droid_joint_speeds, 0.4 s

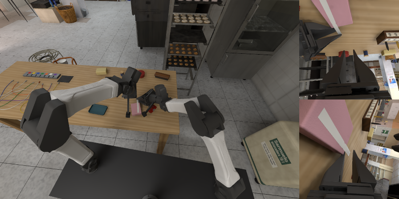R joints 38 51 89 -24 66 80, 474 166 24, 39 83 -41, 20 36 91, 17. L joints 23 4 112 30 114 29, 436 191 103, 64 16 -75, -23 97 2, 18. Camera 27 12 648, 59 10 -80, 16 -99 0

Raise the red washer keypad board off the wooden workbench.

[0.01, 0.02, -0.06, 0.09, 0.01, -0.02, 0.77, 0.00, 0.00, 0.00, 0.00, 0.00, 0.00, 0.76]
